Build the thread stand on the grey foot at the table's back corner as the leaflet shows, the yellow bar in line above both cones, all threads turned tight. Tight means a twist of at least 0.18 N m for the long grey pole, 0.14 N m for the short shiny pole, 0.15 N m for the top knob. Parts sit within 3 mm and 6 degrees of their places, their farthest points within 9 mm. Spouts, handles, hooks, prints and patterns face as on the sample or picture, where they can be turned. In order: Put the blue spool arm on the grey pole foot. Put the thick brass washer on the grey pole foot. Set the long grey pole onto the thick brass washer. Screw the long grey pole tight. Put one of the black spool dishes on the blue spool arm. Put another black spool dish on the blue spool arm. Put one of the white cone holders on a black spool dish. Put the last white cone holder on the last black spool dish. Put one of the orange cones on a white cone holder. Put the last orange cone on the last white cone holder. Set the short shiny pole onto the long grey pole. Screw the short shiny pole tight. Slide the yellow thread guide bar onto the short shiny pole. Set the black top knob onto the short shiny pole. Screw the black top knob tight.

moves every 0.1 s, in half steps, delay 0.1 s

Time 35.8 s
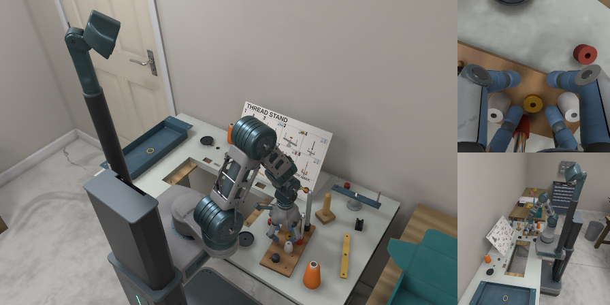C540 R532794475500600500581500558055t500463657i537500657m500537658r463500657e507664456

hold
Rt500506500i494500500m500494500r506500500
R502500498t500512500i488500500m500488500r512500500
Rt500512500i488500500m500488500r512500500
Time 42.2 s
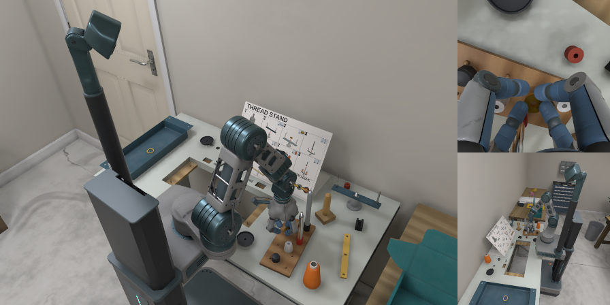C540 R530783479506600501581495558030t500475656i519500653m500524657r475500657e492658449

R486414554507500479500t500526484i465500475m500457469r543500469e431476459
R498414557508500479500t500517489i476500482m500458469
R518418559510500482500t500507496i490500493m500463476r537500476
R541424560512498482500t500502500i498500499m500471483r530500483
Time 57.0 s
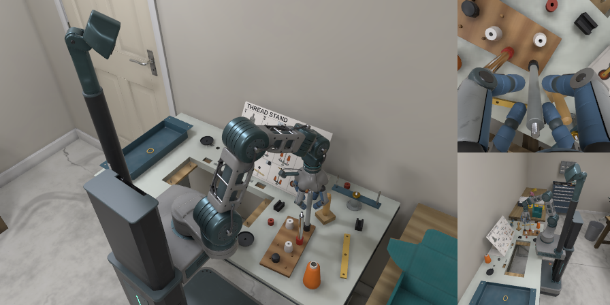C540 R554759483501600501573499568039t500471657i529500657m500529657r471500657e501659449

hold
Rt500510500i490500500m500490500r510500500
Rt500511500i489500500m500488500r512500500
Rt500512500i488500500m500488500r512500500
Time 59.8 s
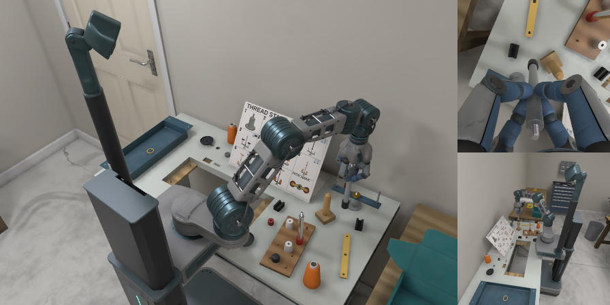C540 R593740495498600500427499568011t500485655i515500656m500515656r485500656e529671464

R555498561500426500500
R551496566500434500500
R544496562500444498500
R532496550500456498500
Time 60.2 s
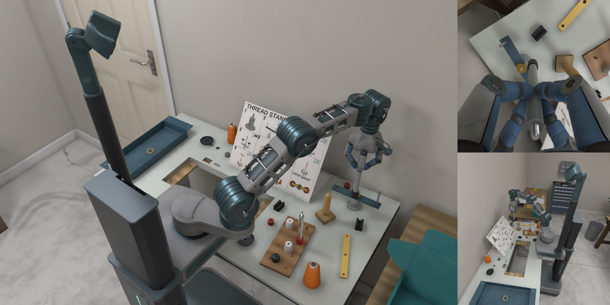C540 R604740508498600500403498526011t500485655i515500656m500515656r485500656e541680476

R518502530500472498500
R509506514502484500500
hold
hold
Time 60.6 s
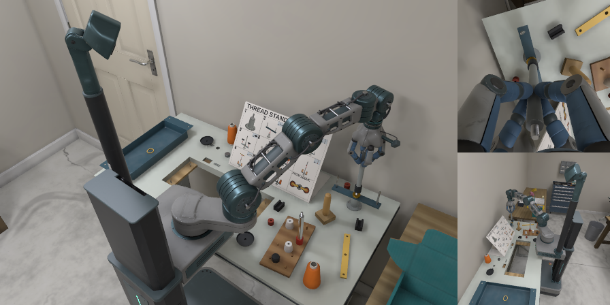C540 R607741512498600500401498511011t500485655i515500656m500515656r485500656e543680481

R498498502
Re504512491
hold
hold
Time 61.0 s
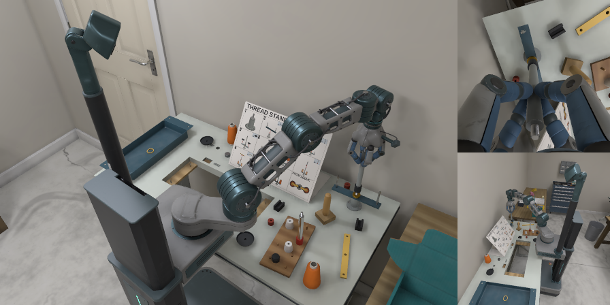C540 R606741513498600500401498511011t500485655i515500656m500515656r485500656e543681481

hold
R502502500
R502508500
R502510502
R500510500502500500500t500525483m500460466
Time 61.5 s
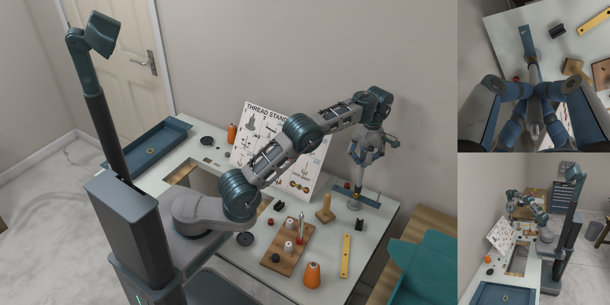C540 R607742513498600500401498511011t500485655i515500656m500515656r485500656e544682481

R500512500
R500512500
R500510500
hold
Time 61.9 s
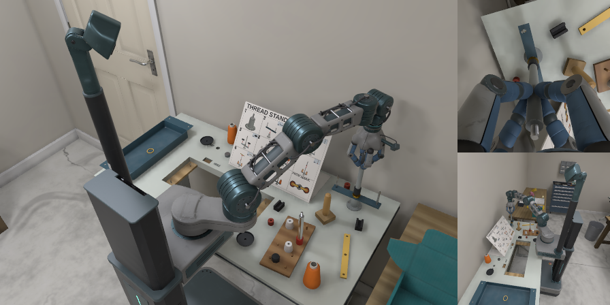C540 R607745513498600501401498511011t500485655i515500656m500515656r485500656e544682480

hold
R500500500
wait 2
R500500500498548500500
R500500500498596500500
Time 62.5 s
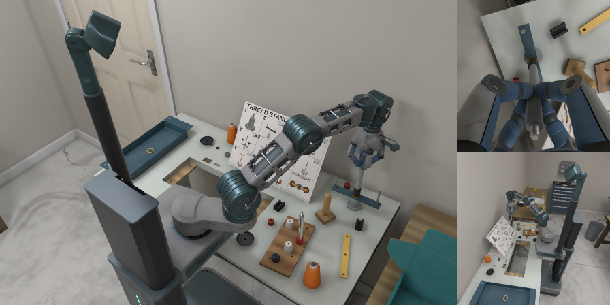C540 R607745513498600501401498511011t500485655i515500656m500515656r485500656e544682480

R500500500498616500500
R500500502498618500500
R500500502498620500500
R500500502498618500500
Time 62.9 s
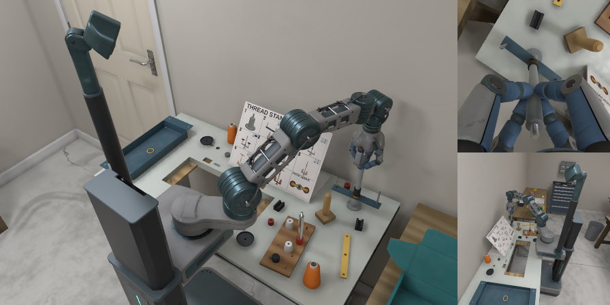C540 R607745513499600501436499577011t500485655i515500656m500515656r485500656e542678483

R498500502500618500500
R498500502500618500500
R500500502500618500500
R500500502498618500500
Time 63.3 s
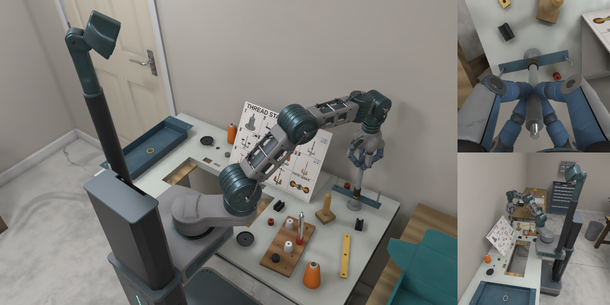C540 R607745513500600501528499596011t500485655i515500656m500515656r485500656e540674485

R500500502500618500500
R500500502500618500500
R500500502500618502500e501500506
R500500502500618502500
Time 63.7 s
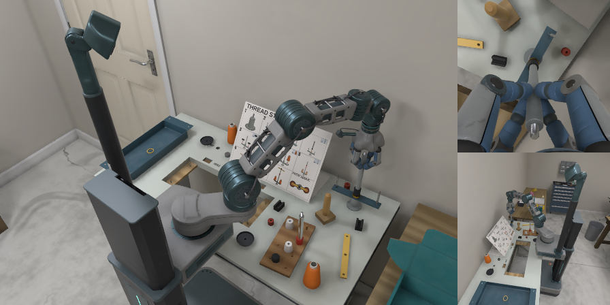C540 R607745513501600500591499541011t500485655i515500656m500515656r485500656e539673488

R500500500500618500500
R500500502500618500500
R500500502500618500500
R500500502500618500500
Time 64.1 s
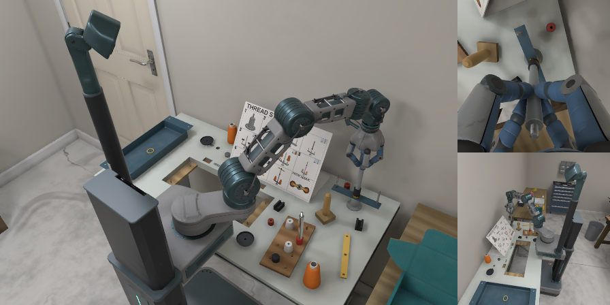C540 R607745513501600500590499457011t500485655i515500656m500515656r485500656e538672490

R500500502500618500500
R500500500502618500500
R500500500500618500500
R500500502500618500500
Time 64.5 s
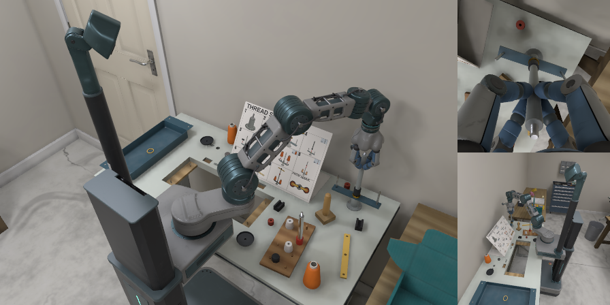C540 R607745513500600499536499407011t500485655i515500656m500515656r485500656e538672492

R500500502500618500500
R500500500500616500500e499502504
R500500500500604500500
R500500500500586498500
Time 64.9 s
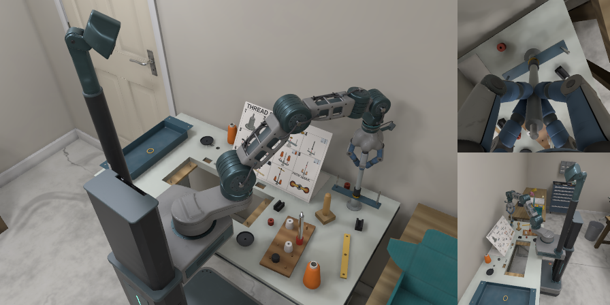C540 R607745513499600499445499417011t500485655i515500656m500515656r485500656e537673495

R500500502500552498500
hold
hold
hold
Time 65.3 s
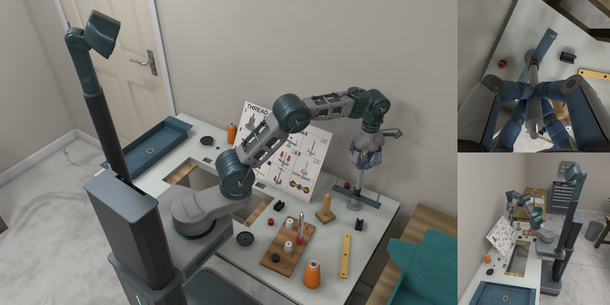C540 R607745513500600500422500438011t500485655i515500656m500515656r485500656e537673496

R500500500500496500500t500513493i478500487m500477486r523500486
R500500500500488500500t500499500i499500500m500499500r499500500
R500502500500450500500t500498500i502500500m500502500r498500500
R498502500500410500500t500496500i504500500m500504500r496500500
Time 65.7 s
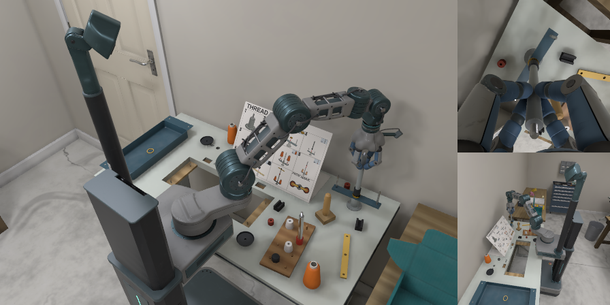C540 R607745513500600499427499432014t500484656i516500657m500516657r484500657e537673495

R500502500500388500500
R500500500500384500500
R500500500500384500500t500499500i502500500m500502500r497500500
R500500500500384500500t500498500i502500500m500503500
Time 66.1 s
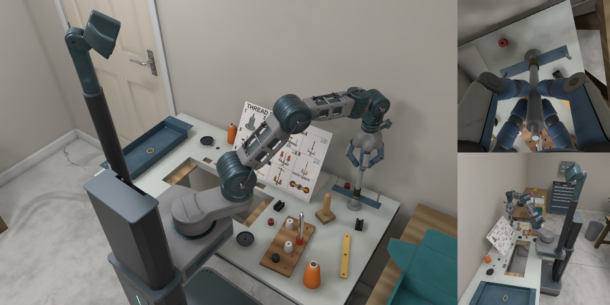C540 R607745513500600499487499401020t500481656i520500656m500520657r481500656e537672494

R500498498500386500500t500497501i503500501m500503501r497500501
R500498500500386500500
R500500500500384500500t500498501i502500501r498500501
R500500500500384500500m500501500e507504479
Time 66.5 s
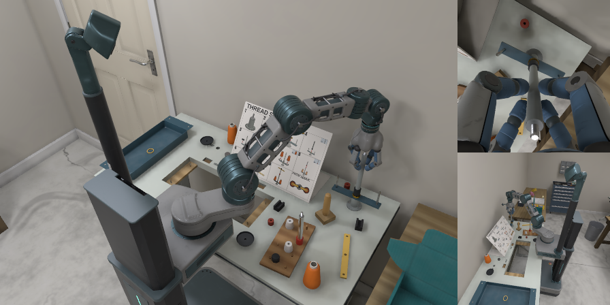C540 R607745513501600499565499424025t500478657i522500657m500522657r478500657e537672492

R500500498500384500500
R498500498500386502500
R500500502500386502500
R500500502500384500500
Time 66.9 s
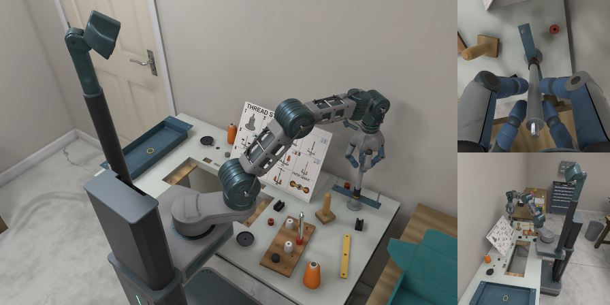C540 R606745513501600500600499509027t500477657i523500657m500523657r477500657e539673488

R500500498500384500500
R498500498500384500500
R500500500500386500500
R500500500500386500500
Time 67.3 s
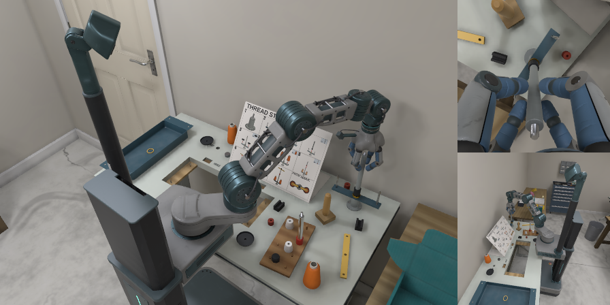C540 R606745513500600501559499581027t500477657i523500657m500523657r477500657e539674486

R500500500500384500500
R500500502500384500500
R500500500500384500500e509514488
R500500500500386500500
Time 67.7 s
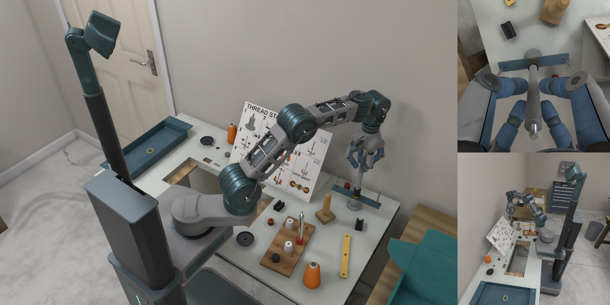C540 R606745513500600501479499598027t500477657i523500657m500523657r477500657e540676484

R500500498500386500500
R500500502500384500500
R500500502500384500500
R500500498500388500500
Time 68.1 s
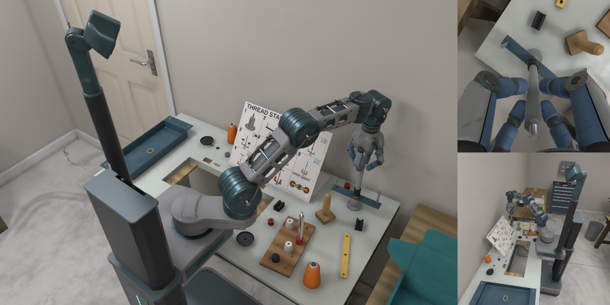C540 R606745513499600500413499549027t500477657i523500657m500523657r477500657e541678483

R500500500500398500500
R500500500500416500500
R500500500500450500500
R500500500
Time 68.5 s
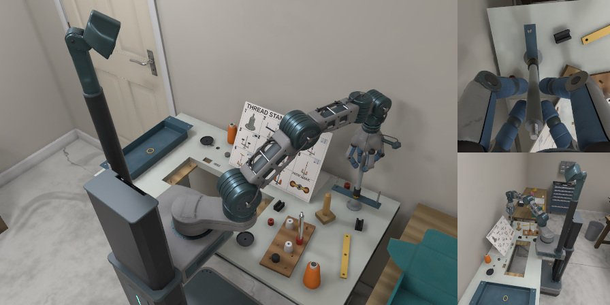C540 R606745513499600500401499484027t500477657i523500657m500523657r477500657e542680482

hold
hold
R500500500500504498500t500504500i495500500m500496500r505500500
R500500500500506500500
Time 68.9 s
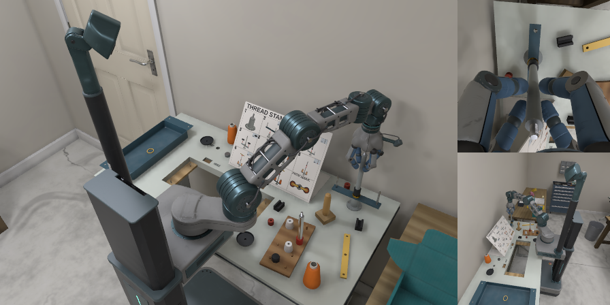C540 R607745513499600500402499481027t500477657i523500657m500523657r477500657e541679482

R498498500500508500500t500504500i495500500m500496500r505500500
R500500500500516500500t500504500i496500500m500495500r504500500
R500500500500554500500t500503499i494500498m500494498r506500498
R500500500500594500500t500511494i481500489m500482490r519500489
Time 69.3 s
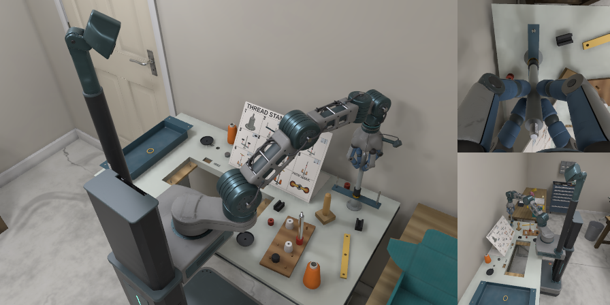C540 R607745513499600500400499492017t500482657i518500658m500518657r482500658e541679482

R500500500500614500500t500518489i471500481m500473482r529500481
R500498500500618500500t500519488i470500479m500472481r530500479
R500498500500620500500t500520488i468500477m500470479r532500477e500494502
R500498500500620500500t500522486i465500474m500467476r535500474
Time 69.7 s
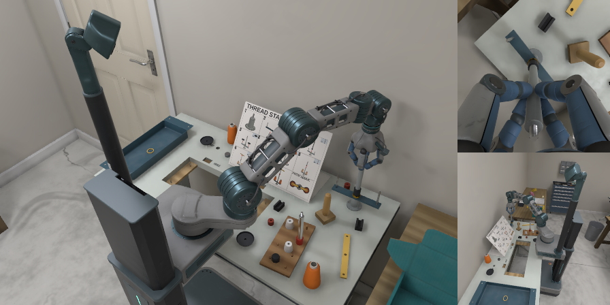C540 R607746513499600500426499568011t500484655i515500656m500515656r485500656e541677483

R500496500500618500500t500523485i464500472m500466474r536500472
R500496500500618500500
R500496500500620500500
R500496500500620500500
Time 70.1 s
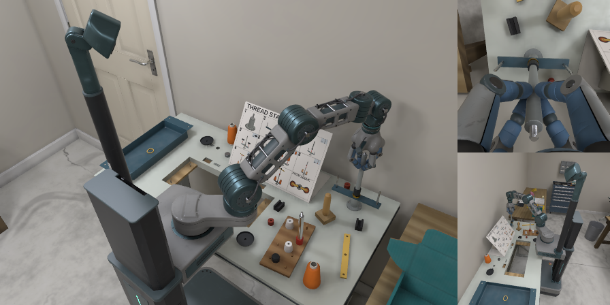C540 R607746513500600501504499600011t500485655i515500656m500515655r485500656e540675485

R500496500500618500500i463500471m500465473r537500471
R500496500500618500500e497496505
R500496500500620500500
R500496500500620500500
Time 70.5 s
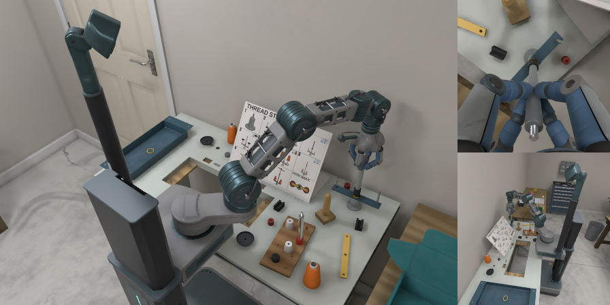C540 R607746513500600501579499561011t500485655i515500656m500515655r485500656e539673487

R500496500500618500500
R500496500500618500500
R500498500500618500500
R500498500500618500500
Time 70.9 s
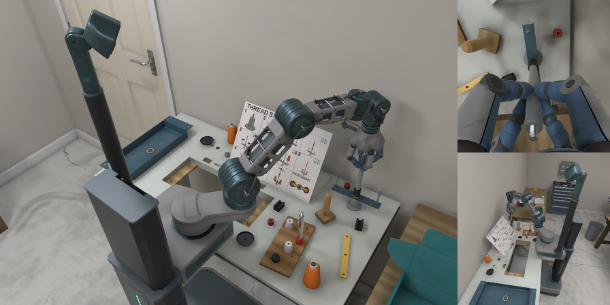C540 R607746513500600500598500480011t500485655i515500656m500515655r485500656e538673490

R500496500500620500500
R500496500500620500500
R500498500500618500500e496500507
R500498500500618500500
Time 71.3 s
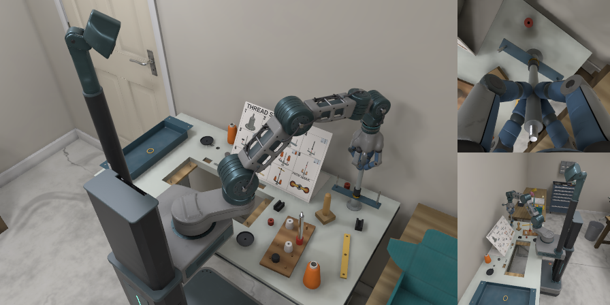C540 R607746513500600500557500418011t500485655i515500656m500515655r485500656e538672492

R500496500500618500500
R500496500500620500500
R500498500500620500500
R500498500498616500500
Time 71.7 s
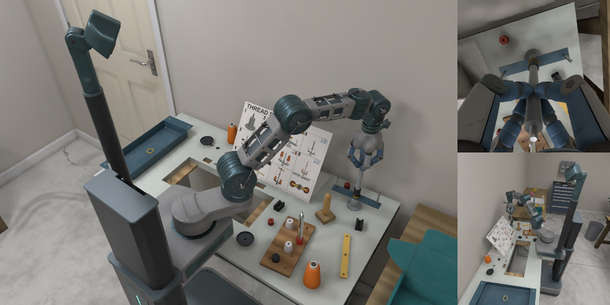C540 R607746513500600500463500407011t500485655i515500656m500515655r485500656e537673495

R500496500498604500500
R500496500500586500500
R500496500500550498500
R500496500500518500500
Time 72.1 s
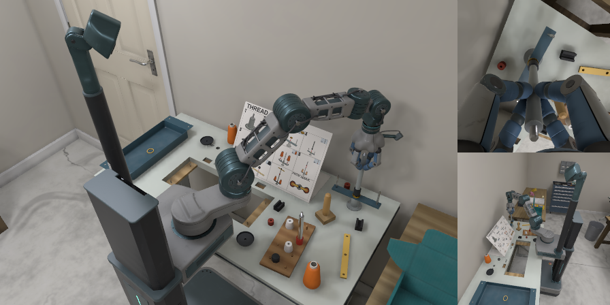C540 R607746513499600500412499452011t500485655i515500656m500515655r485500656e537673497

hold
R500496500500500500500
hold
hold
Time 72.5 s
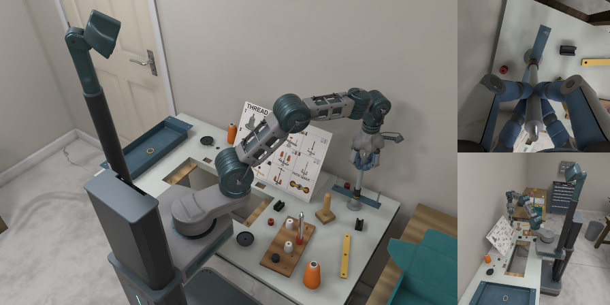C540 R607746513499600500411499455011t500485655i515500656m500515655r485500656e537674497

R500496500500496500500t500512493i479500487m500481488r521500487
R500496500500488500500t500499500i501500500m500500501r501500500
R500496500500448500500t500498500i502500500m500502500r498500500
R500498500500406500500t500497500i503500500m500504500r496500500e503494484
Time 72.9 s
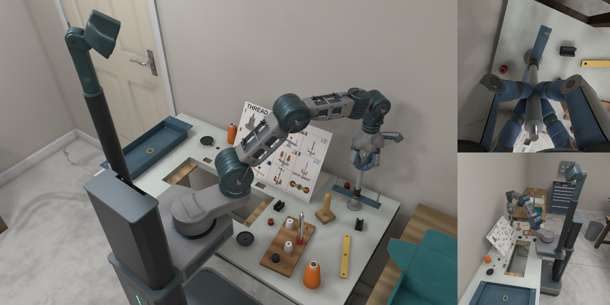C540 R607746513499600499415499448014t500483656i517500657m500516656r484500657e537673496

R500500500500386500500m500502499
R500500498500382500500
R498500500500380500500i501500500
R498500500500380500500t500499500i503500500m500502500r498500500
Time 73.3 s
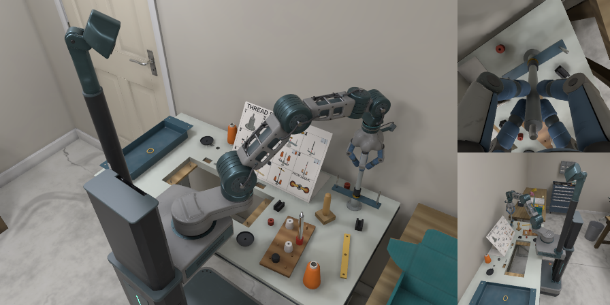C540 R607745513500600499480499402019t500481656i519500656m500519656r480500656e537672493

R500500498502380500500t500497501i504500500m500503501r497500500
R500500500500380500500i503500501m500504502r497500501
R500500500500380500500t500497502i502500501
R500500500500382500500t500498501m500502501
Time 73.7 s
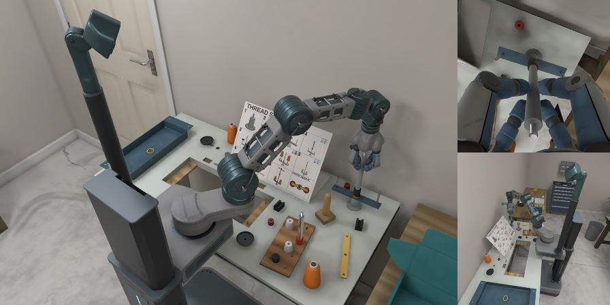C540 R607745513501600500563499422025t500478656i522500657m500522657r478500657e538672491

R500500498500382502500i501500500r499500500
R500500500500380500500
R500500500500380500500e506506483
R500500500500382500500
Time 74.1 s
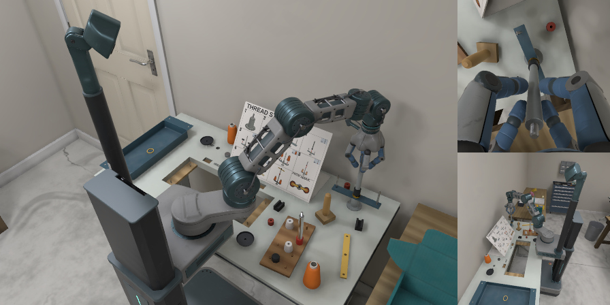C540 R607746513501600500600499498027t500477657i523500657m500523657r477500657e539673488

R500500500500382500500
R500500502500380500500
R498500500500380500500
R500500498500382500500
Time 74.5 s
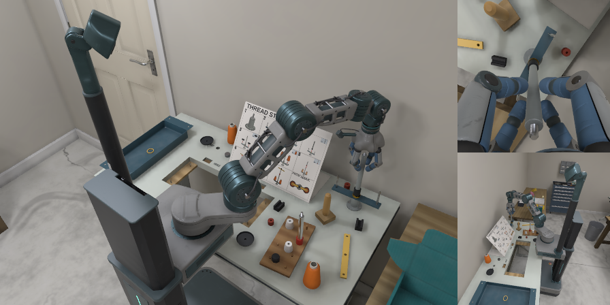C540 R607745513501600501566499575027t500477657i523500657m500523658r477500657e539674486

R500500498500382500500
R500500502500380500500
R500500502500380500500e506514491
R500500500500382500500
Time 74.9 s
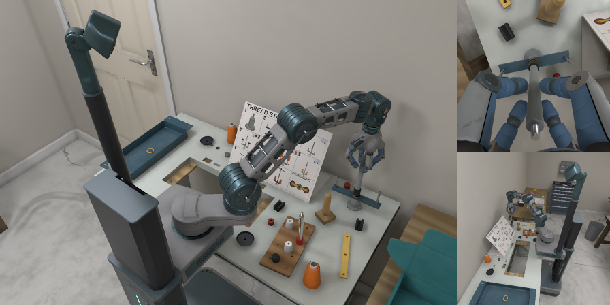C540 R607746513500600501485499599027t500477657i523500657m500523658r477500657e541676484

R500500498500382500500
R500500500500380500500
R500500500500380498500
R500500500500384498500
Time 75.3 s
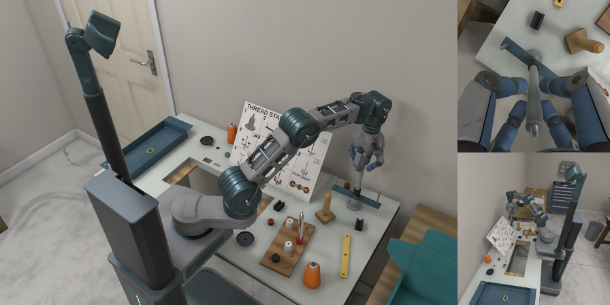C540 R607746513499600500414499552027t500477657i523500657m500523658r477500657e541678483

R500498500500396500500
R500500502500414500500
R500500500500448500500
hold
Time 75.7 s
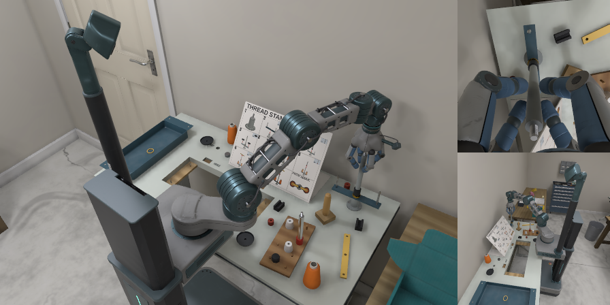C540 R607746513499600500401499485027t500477657i523500657m500523658r477500657e542679482

hold
hold
R500500500500502500500t500505500i496500500m500495500r504500500
R500500500500506500500
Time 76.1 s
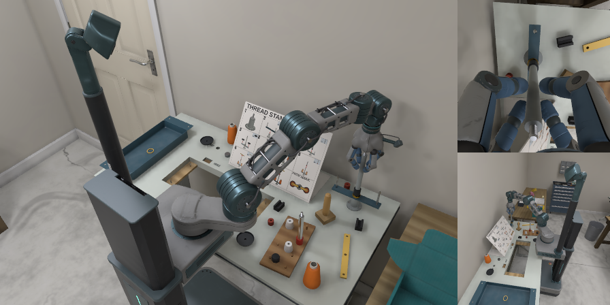C540 R607745513499600500402499482026t500478657i523500657m500522658r477500657e542679482

R500500500500508500500t500505500i496500500m500495500r504500500
R500500500500516500500t500504500i496500500m500496500r504500500
R500500502500554500500t500503499i496500499m500495498r504500499
R500500502500594500500t500511494i483500491m500482490r517500491e498496500
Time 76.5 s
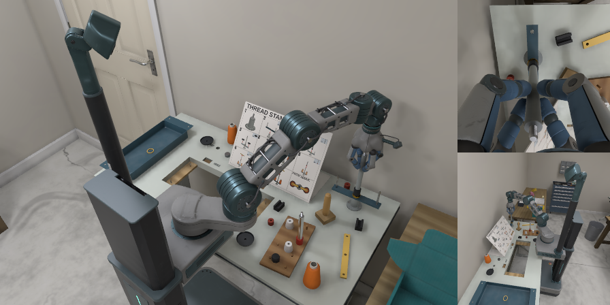C540 R607746513499600500400499501015t500483657i518500657m500517658r482500657e542679482

R500500500500614500500t500518489i474500483m500472482r527500483
R500498498500618500500t500519488i472500481m500470480r527500482
R500496500500620500500t500519488i472500481m500470479r528500481
R500496500500620500500t500521487i469500479m500467477r530500479
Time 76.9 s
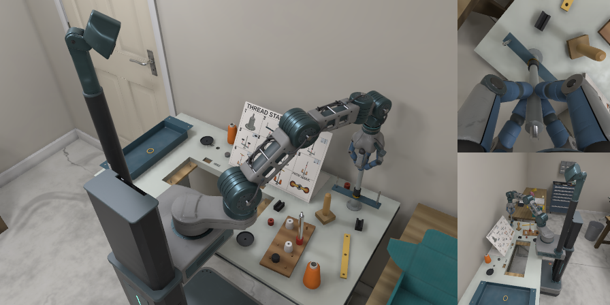C540 R607746513499600501435499576011t500485656i515500656m500515656r485500656e541677483

R500496500500618500500t500522486i468500477m500466475r532500477e497492505
R500496500500618500500i467500476m500465474
R500496500500618500500
R500496500500618500500
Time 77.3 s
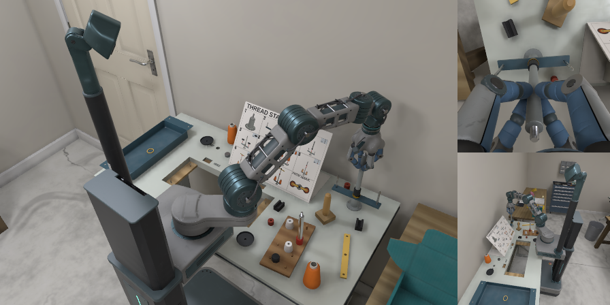C540 R607746513500600501515499599011t500485656i515500655m500515656r485500655e540675485

R500496500500618500500
R500496500500620500500e496496507
R500496500500620500500
R500496500500618500500
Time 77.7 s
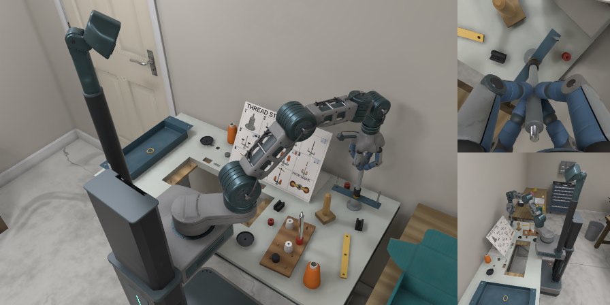C540 R607746513501600501585499552011t500485656i515500656m500515656r485500655e539674487

R500496500500618500500
R500496500500618500500
R500496500500618500500
R500496500500618500500
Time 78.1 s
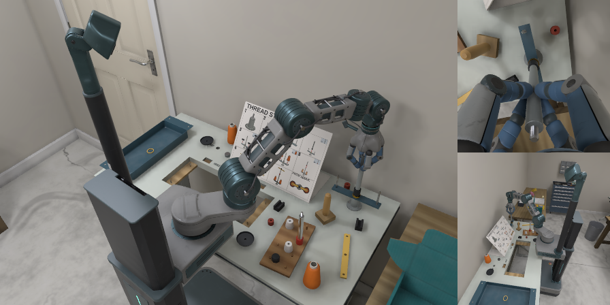C540 R607746513501600500595499469011t500485656i515500655m500515656r485500655e538673490

R500496500500618500500
R500496498500620500500e499498506
R500496498500620500500
R500496498500618500500
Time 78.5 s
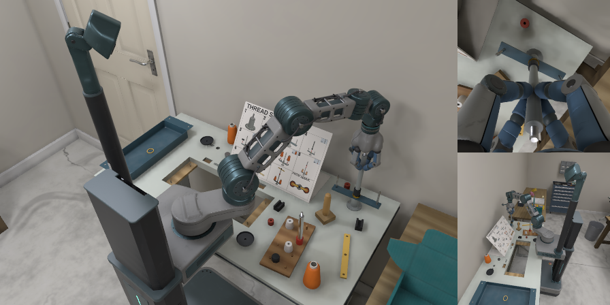C540 R607746513500600499538499408011t500485656i515500655m500515656r485500655e538672492

R500496500500618500500
R500496500500618498500
R500496500500618498500
R500496500500616500500
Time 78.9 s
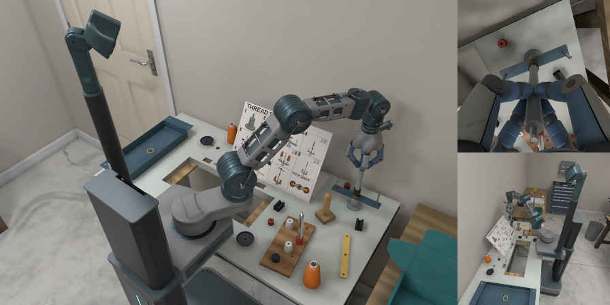C540 R607746513500600499455499411011t500485656i515500655m500515656r485500655e537673495

R500496500500604500500
R500496498500586500500
R500496498500552500500
hold
